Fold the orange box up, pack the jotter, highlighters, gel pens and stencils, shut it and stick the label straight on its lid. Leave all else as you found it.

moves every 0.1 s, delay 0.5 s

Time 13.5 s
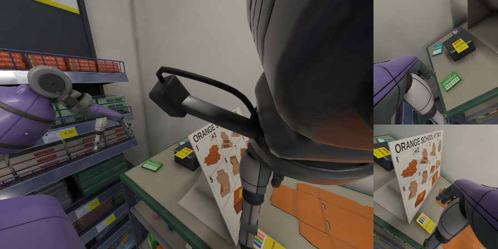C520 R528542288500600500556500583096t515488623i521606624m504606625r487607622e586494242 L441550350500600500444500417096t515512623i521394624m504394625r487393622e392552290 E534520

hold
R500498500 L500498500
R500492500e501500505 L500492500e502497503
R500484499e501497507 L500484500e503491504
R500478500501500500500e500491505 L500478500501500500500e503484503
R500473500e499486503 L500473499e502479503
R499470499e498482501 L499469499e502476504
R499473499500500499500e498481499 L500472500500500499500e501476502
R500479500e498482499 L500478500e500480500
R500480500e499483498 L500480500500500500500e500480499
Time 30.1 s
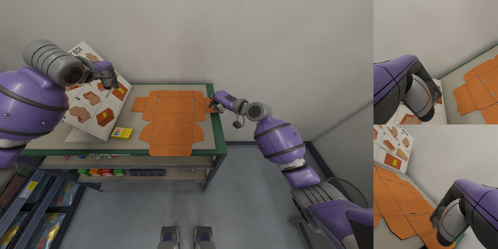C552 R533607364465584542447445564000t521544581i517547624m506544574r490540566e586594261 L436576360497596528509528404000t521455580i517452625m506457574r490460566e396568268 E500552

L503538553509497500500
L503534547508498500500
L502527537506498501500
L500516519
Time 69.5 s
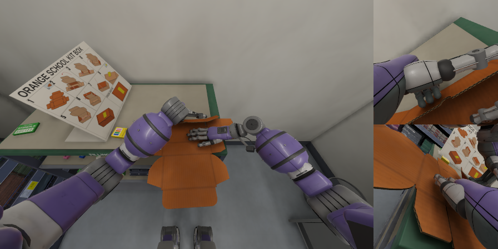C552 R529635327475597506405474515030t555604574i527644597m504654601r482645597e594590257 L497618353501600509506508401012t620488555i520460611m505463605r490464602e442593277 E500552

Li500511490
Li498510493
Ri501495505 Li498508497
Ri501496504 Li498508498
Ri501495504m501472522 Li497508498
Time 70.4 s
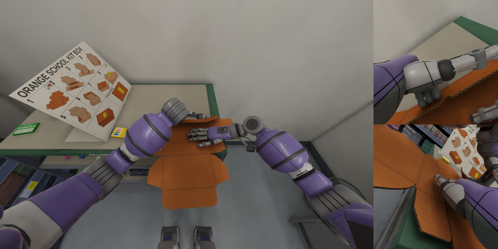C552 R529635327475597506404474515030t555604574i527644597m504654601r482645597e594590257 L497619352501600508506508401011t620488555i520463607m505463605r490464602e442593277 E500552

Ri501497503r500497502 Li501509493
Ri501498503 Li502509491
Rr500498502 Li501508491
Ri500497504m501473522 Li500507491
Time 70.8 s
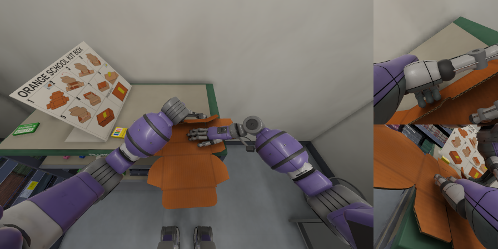C552 R529635327475597506404474515030t555604574i527643596m504654601r482645598e594590257 L497619352501600508506508401010t620488555i519464609m505463605r490464602e442593277 E500552

Ri500496505 Li498507492
Ri500495506 Li498506495
Li498506499
Li497506499
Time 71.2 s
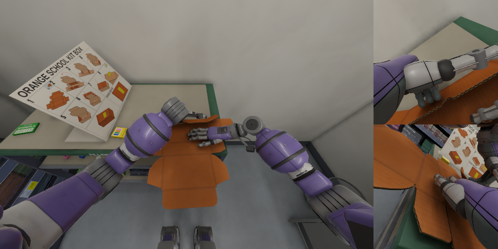C552 R529635327475597506404474515030t555604574i527643596m504654601r482644597e594590257 L496619352501600508506508401009t620488555i520465607m505463605r490464602e442593276 E500552

hold
Li499506499
Li500505500
Li501504501
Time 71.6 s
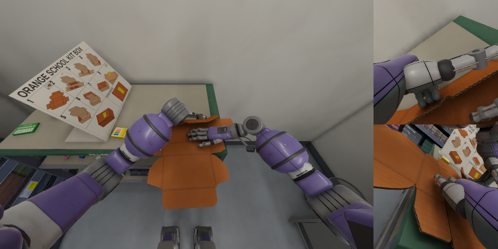C552 R529635327475597506404474514030t555604574i527643597m504654601r482645597e594590257 L496620352501600508506508400009t620488555i520466603m505463605r490464602e442593276 E500552

Li501501503
Li501499503
Ri500495505 Li501496504
Li500494505
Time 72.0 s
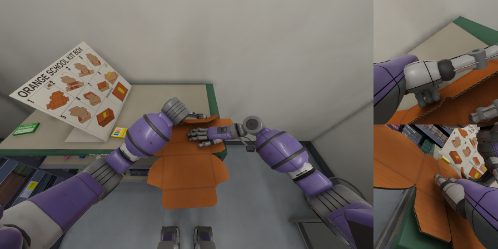C552 R529635327475597506404474514030t555604574i527643597m504654601r482645597e594590257 L497619352501600508506508400009t620488555i519466605m505463605r490464602e442593277 E500552

Li500493505
Li500492506
Li501493507
Li501497505
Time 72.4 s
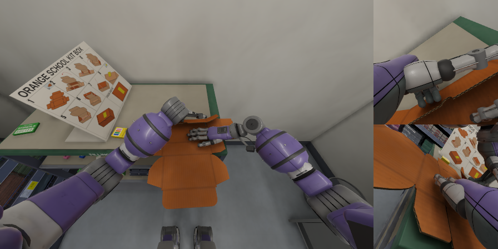C552 R529635327475597506404474515030t555604574i527643597m504654601r482645597e594590258 L497619352501600508506508400009t620488555i520467607m505463605r490464602e442593277 E500552

Li501501503
Li501504501
Li500505500
Rm502473522 Li498506499
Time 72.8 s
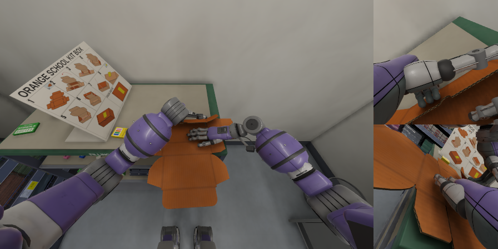C552 R529635327475597506404474515030t555604574i527643597m504654601r482645597e594590258 L497619352501600508506508400011t620488555i519462607m505463605r490464602e442593277 E500552

Li498505500
Li498504501
Li498502501
Li499500502
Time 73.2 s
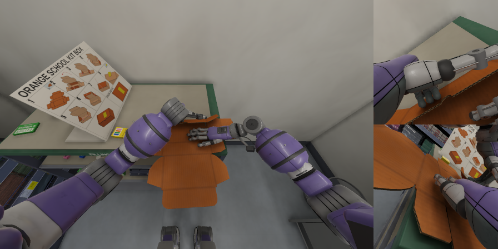C552 R529635327475597506404474515030t555604574i527643597m504654601r482645597e594590258 L496619352501600508506508400010t620488555i521464606m505463605r490464602e442593277 E500552

Rm502472522 Li500499502
Li501498502
Li501497501
Ri500496506r500499502 Li501497502
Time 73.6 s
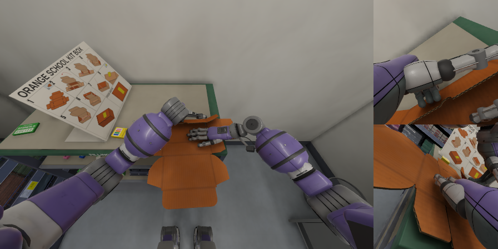C552 R529635327475597506404474514030t555604574i527643597m504654601r482645597e594590257 L497619352501600508506508400009t620488555i519466607m505463605r490464602e442593277 E500552

hold
Li501499504
Ri500496505r500497503 Li501501503
Ri500496504r500496504 Li501503501
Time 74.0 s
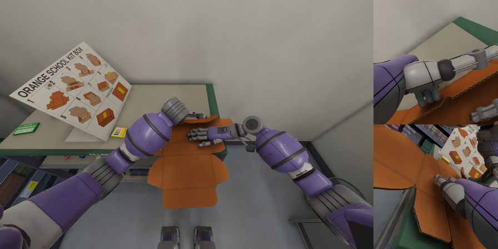C552 R529635327475597506404474515030t555604574i527643597m504654601r482645597e594590258 L497619352501600508506508400010t620488555i519465607m505463605r490464602e442593277 E500552

Rr500497503 Li499504501
Rr500500501 Li499505500
Li498505500
Rm501473521 Li498503501
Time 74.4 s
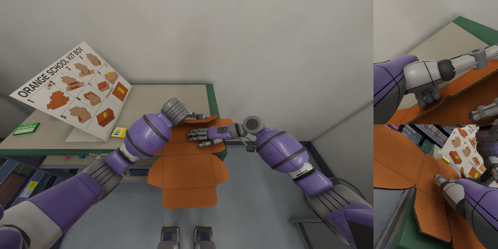C552 R529635327475597506404474515030t555604574i527643597m504654601r482645598e594590258 L496619352501600508506508400010t620488555i520464606m505463605r490464602e442593277 E500552

Rr501500500 Li499501502
Ri500497502r500499500 Li499500503
Rm501474521r500499500 Li500499503
Ri500497502r499500500 Li501497503
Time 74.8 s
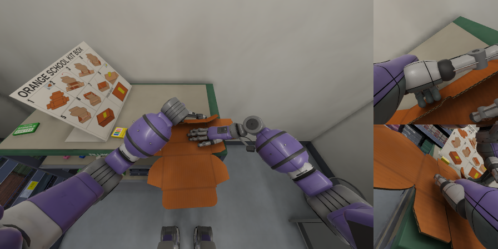C552 R529635327475597506405474514029t555604574i527643598m505653602r482645598e594590258 L497619352501600508506508400009t620488555i520466606m505463605r490464602e442593277 E500552

Ri500497502r500499501 Li501497503
Ri500497501r500499501 Li501496503
Ri500498501r500500501
Ri500498500
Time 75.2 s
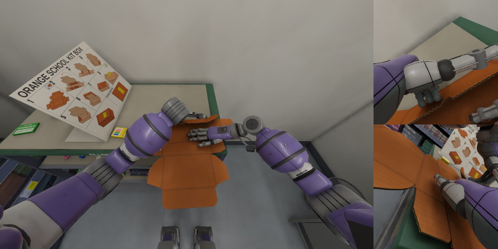C552 R529635327475597506405474514029t555604574i527643598m504653602r482644598e594590258 L497619352501600508506508400009t620488555i519466607m505463605r490464602e442593277 E500552

Li500497505
Ri500499500m502473522r500501499 Li500499504
Ri500500499r500499500 Li500501503
Ri501501499 Li500502502
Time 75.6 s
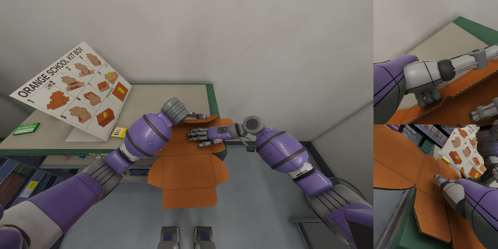C552 R529635327475597506404474514030t555604574i527643596m504654601r482645597e594590258 L497619352501600508506508400010t620488555i520464606m505463605r490464602e442593277 E500552

Ri500498503r500499500 Li499503502
Ri500498503r501498502
Ri500501500
Ri500500501 Li499500503
Rm501472523r500498503 Li500498503
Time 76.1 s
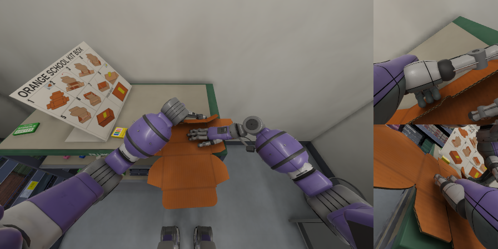C552 R529635327475597506404475515030t555604574i527644594m504655600r482646596e594590258 L497619352501600508506508400010t620488555i520465606m505463605r490464602e442593277 E500552

Ri500498503 Li500497503
Li501497503
Ri499497504m501471523 Li501496503
hold
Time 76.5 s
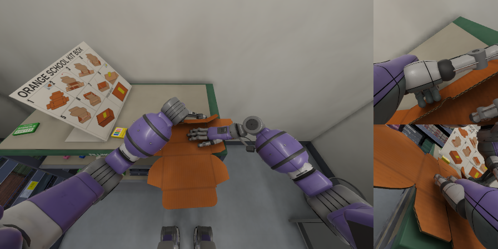C552 R529635327475597506404475514031t555604574i527645595m505655600r483645596e594590258 L497619352501600508506508400009t620488555i519466607m505463605r490464602e442593277 E500552

Li501497504
Li501499504
Ri500497503 Li500502503
Rr501498502 Li499503501
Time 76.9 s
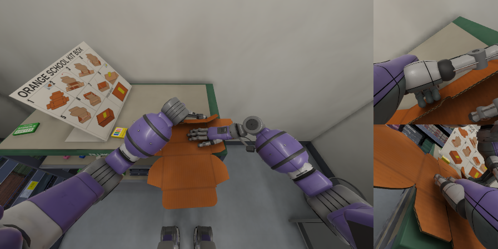C552 R529635327475597506404475515031t555604574i527644596m504655600r482645597e594590258 L497619352501600508506508400010t620488555i519464607m505463605r490464602e442593277 E500552

Ri500497503 Li499503501
Li499503501
Rm501471523 Li499502502
Li499501502
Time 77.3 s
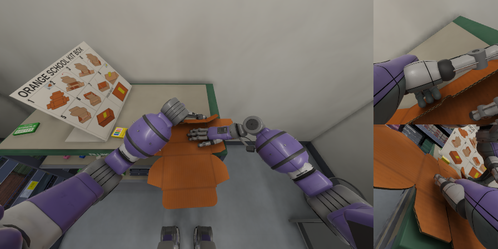C552 R529635327475597506404474514030t555604574i527644596m504654601r482645597e594590258 L496619352501600508506508400010t620488555i521464606m505463605r490464602e442593277 E500552

Li499500503
Ri499497504 L499509498i499499503
L499506502i500498503
L498502507i501497502
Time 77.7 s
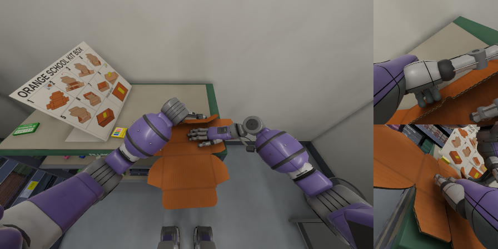C552 R529635327475597506404474514030t555604574i527644596m504654601r483645597e594590258 L497619352501600508506508400009t620488555i520466607m505463605r490464602e442593277 E500552

L498499513i501496501e500493509
L499497517i501495501
L499497520i501497499
Ri500497503 L499499520i501500498
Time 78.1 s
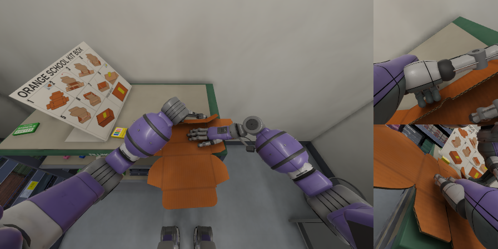C552 R529635327475597506404474514030t555604574i527644596m504654601r482645597e594590258 L497619352501600507506507400009t620488555i519465608m505463605r490464602e442593277 E500552

L499501519i500503498
L499505518i500503500r501500500
L499507516
L499507511i500501500
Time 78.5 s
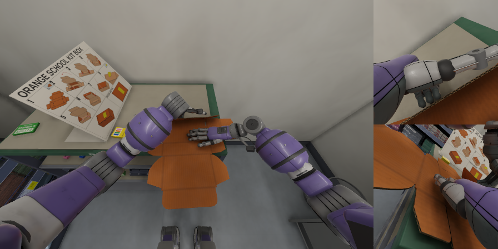C552 R529635327475597506404474514030t555604574i527644597m504654601r482645597e594590258 L496617357500600507505507400011t620488555i520462609m505463605r490464602e443591280 E500552

hold
Rm501470523 L500502502
hold
hold
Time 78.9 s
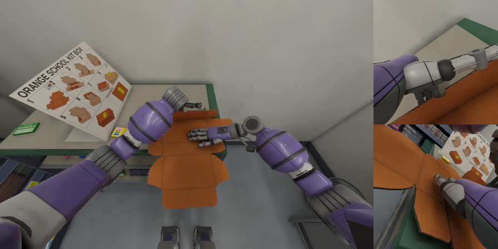C552 R529635327475597506404475514030t555604574i527644597m504654601r482645597e594590258 L496618365500600507505507400010t620488555i520464607m505463605r490464602e445588284 E500552

Ri500496504 L500499496
L500496488
L501496482
L501498479
Rr500499502 L502502480i499501500r499501500
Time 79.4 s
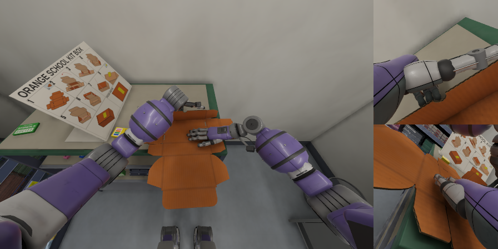C552 R529635327475597506404474514030t555604574i527644597m504654601r482645597e594590258 L496619367500600507505507400010t620488555i520464607m505463605r491464602e446587285 E500552

L501505482r499502499
L501508483i499503499r499502499
Rm501471523r500497503 L501510486i498505497r500500499
Rr500496504 L501510489i498508495r500499500
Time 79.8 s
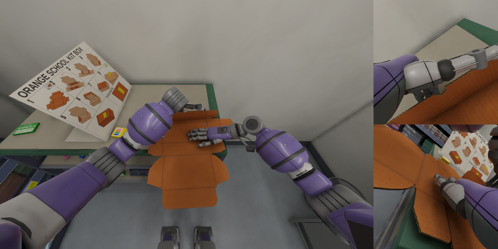C552 R529635327475597506404474514030t555604574i527643597m504654601r483645598e594590258 L496617361500600508505508400010t620488555i520464607m505463605r491463602e444589283 E500552

L501510492i499509492
Rm501471522r500499500 L501510493i500511489
Ri499497504 L501511492i500512488e496502497
Li502512488
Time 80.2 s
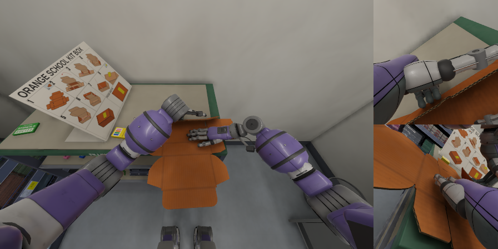C552 R529635327475597506404474514030t555604574i527643597m505654601r482645598e594590258 L496619354500600508505508400011t620488555i520463609m505463605r490465601e442592278 E500552

Rr500499502 Li502511490
Rr500498503 Li501510493
Li498508497
Rr500499501 Li498508498
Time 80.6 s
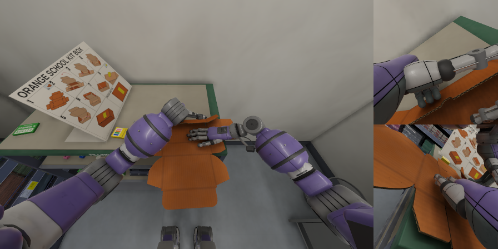C552 R529635327475597506404474514030t555604574i527643597m505654601r483645598e594590257 L496620352500600508506508401011t620488555i520463608m505463605r490464601e442593276 E500552

Rm500471522 Li498508498
Li497507498
Ri499497503 Li497505500
Rm500472522 L500511493i498503500
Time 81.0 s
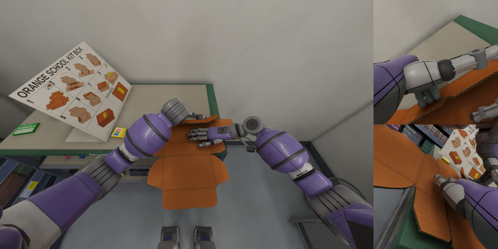C552 R529635327474596506405474514030t555604574i527644597m505654601r483645598e594590257 L496620352500600508506508400009t620488555i521466604m505463605r490464601e441593277 E500552

Li500502500
Ri499496504r500499502 Li501501500
Li501500500
Li501500500
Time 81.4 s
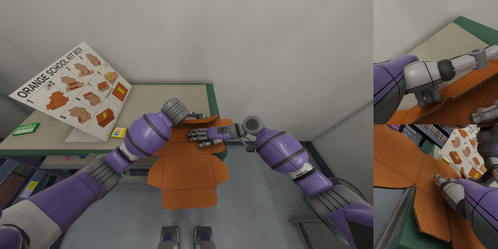C552 R529635327475597506404474514030t555604574i527644597m505654601r482645597e594590257 L497619352501600508506508400009t620488555i519466607m505463605r490464601e441593277 E500552

Rr500496504
Rm501473522r500495505
Ri499496505r500496504 Li500503502
Rr500499500 Li499505500
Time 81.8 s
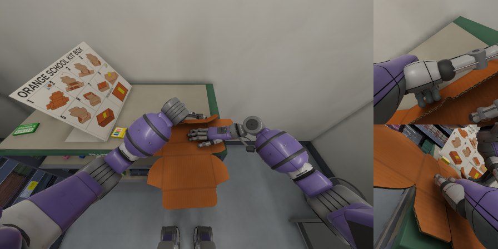C552 R529635327475597506404474514030t555604574i527643596m504654601r482645597e594590257 L497619352501600508506508400010t620488555i520465607m505463605r490464601e441593277 E500552

Li498506499
Ri499496504 Li498506499
Rr500498502 Li497506499
Rr500499501 Li498506499
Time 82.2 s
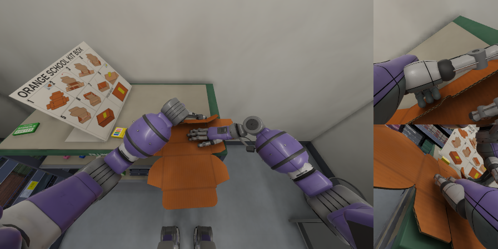C552 R529635327475597506404474514030t555604574i526643597m504654601r482644598e594590258 L496619352501600508506508400010t620488555i520464606m505463605r490464601e441593277 E500552

Li499505500
Li501504499
Li501502499
Li501501499
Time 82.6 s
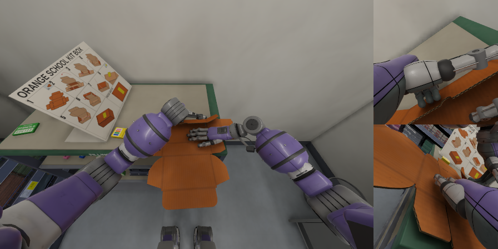C552 R529635327475597506404474514030t555604574i526644596m504654601r482645597e594590257 L497619352501600508506508400009t620488555i519465607m505463605r490464601e441593277 E500552

Ri500496505 Li501500499
Li501499500
Li500499502
Rr500499502 Li499500503
Li499503501
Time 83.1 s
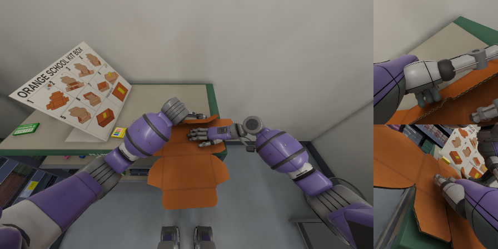C552 R529635327475597506404474514030t555604574i526644596m504654601r482645597e594590257 L497619352501600508506508400009t620488555i520466607m505463605r490464601e441593277 E500552

Li498506500
Rr501498503 Li497507498
Ri499496504 Li497508498
hold
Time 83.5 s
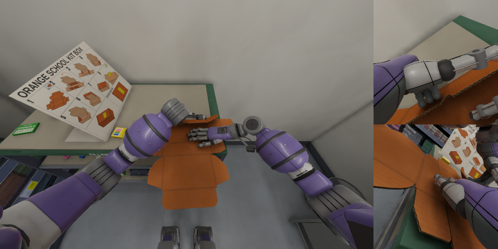C552 R529635327475597506404474514030t555604574i527644597m504654601r482645597e594590258 L496619352501600508506507400010t620488555i521464605m505463605r490464601e441593277 E500552

Rr500499501 Li500507499
Ri499496505m500473522 L499509497i501505499
L499506501i501503500
Ri499495505 L499502506i501500500
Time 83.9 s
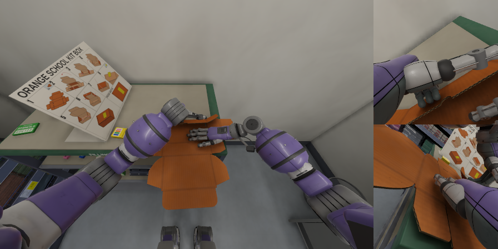C552 R529635327475597506404474514030t555604574i527644597m505654601r483645597e594590257 L497619352501600508506508400009t620488555i519465606m505463605r490464601e441593277 E500552

L499498511i501496502
Rm500473522 L499496516i501491503
L499496520i500492502
L499497521i500492502
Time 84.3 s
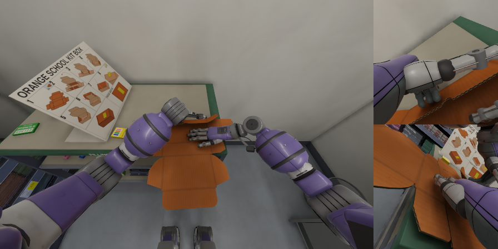C552 R529635327475597506404474514030t555604574i527644596m505654601r483645597e594590257 L497619352501600508506508400008t620488555i519467607m505463605r490464601e441593277 E500552

L499496522i499497501r501500500
L501490523i499503500
Ri500495506 L505480524i499506499
L502464516501501500500i499505499
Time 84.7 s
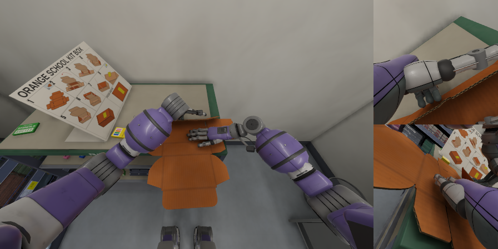C552 R529635327475597506404474514030t555604574i527643597m504654601r482645597e594590258 L496618356500600507505507400010t620488555i521465607m505463605r490464601e442591280 E500552

L493449502501503500500
L475452484503508499500i500501499e468493500
L457469468505514499500e443503480
Ri499495505 L445485457506518499500e428508462
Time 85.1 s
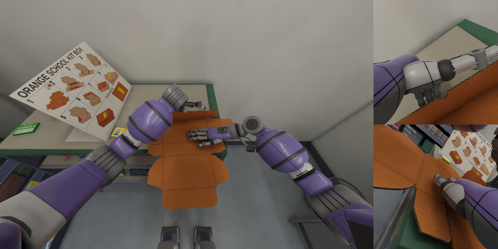C552 R529635327475597506404475514030t555604574i527643596m504654601r482645597e594590258 L496615365500600507505507400012t620488555i520460609m505463605r490464601e445587285 E500552

L443491454505519499500
Rm500473522 L442492453505519499500
L442492452506519498500
L451496455506517498500
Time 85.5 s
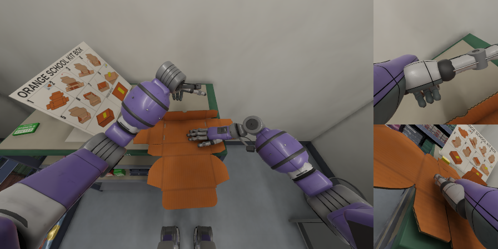C552 R529635327475597506404474514030t555604574i527644597m504654601r482645597e594590258 L490595364501599511497511401010t620488555i519465607m505463605r491464601e435583287 E500552

L464503458505515498500
L473508461504514497500e454457439
Rr500499500 L480511463504513496500e462450444
L488515465504511496500e478464452
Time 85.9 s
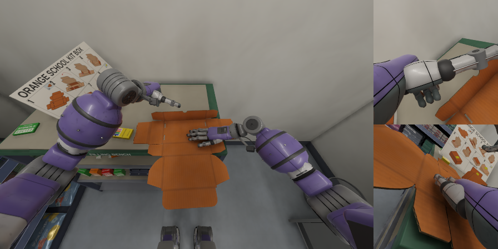C552 R529635327475597506404474514030t555604574i527643597m504654601r482645597e594590258 L470590348506598518475519405010t620488555i519465607m505463605r491464601e412583271 E500552

Rr500498501 L494519466503511496500e493486455
Rm501473522r500497502 L495521466503510495500e503500454
Ri500495505 L494522464504510495500e508502451
Rr500498501 L493525459504512495500e509497451
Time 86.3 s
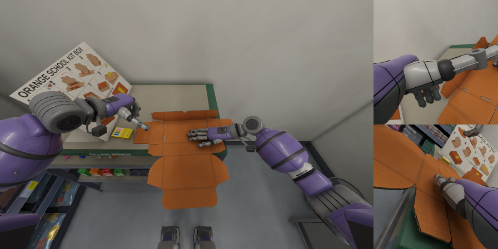C552 R529635327475597506404474514030t555604574i526643597m504654601r482645597e594590258 L454590330514596525455528415010t620488555i519465607m505463605r491464601e388570244 E500552

Rr500499502 L491526457504512495500e517504450
Ri500495506 L491530452505514495500e535523443
L492532447506516494500e546530444
Ri500495506m501472522 L493534441507518492500
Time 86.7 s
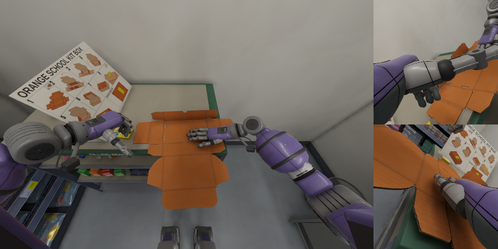C552 R529635327475597506404474514030t555604574i526643597m504654601r482644597e594590258 L450597313526593528444538426010t620488555i519465607m505463605r491464601e384561218 E500552

Rr500498503 L492535439507519492500
L493533443506518492500
Ri500496505 L494529449505516493500
Rr500499501 L497520465503511495500
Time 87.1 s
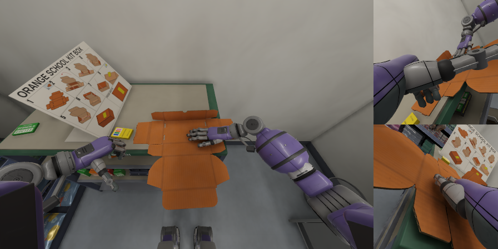C552 R529635327475597506404474514030t555604574i527643597m504654601r482644597e594590258 L447607298535589529436545438010t620488555i519465607m505463605r491464601e391565202 E500552

Ri500495505 L499510484501506498500
Ri499492508r500500501
Ri500496504
Ri500496504 Lt500496501i501497503m500497503r499497504
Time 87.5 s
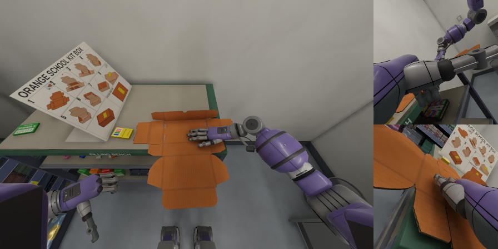C552 R529635327475597506404474514030t555604574i527643597m504654602r482644598e594590258 L444620273551581528429558460010t620488555i519465607m505463605r491464601e408572185 E500552

Ri500497503m500473522 Lt491461511i504456518m498449525r495452523
Ri500496504r500499501 Lt471431517i507411506m499395506r490401505
Rr500499500 Lt440418518i506404487m500395490r493401488
Rm500472522r500499501 Lt446442511
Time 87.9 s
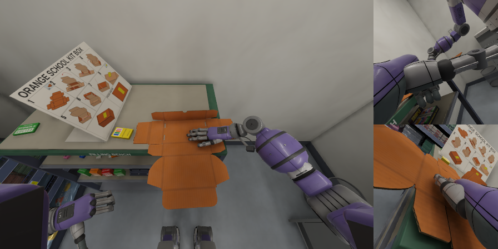C552 R529635327475597506404474514030t555604574i527643598m505654602r482645598e594590258 L443625264557578525429563469010t620488555i519465607m505463605r491464601e411573183 E500552

Rr500500499 Lt462471503i501473480m501478483r501480484
Li501490490m500493493r501494494
Lt492496500
Lt495498501
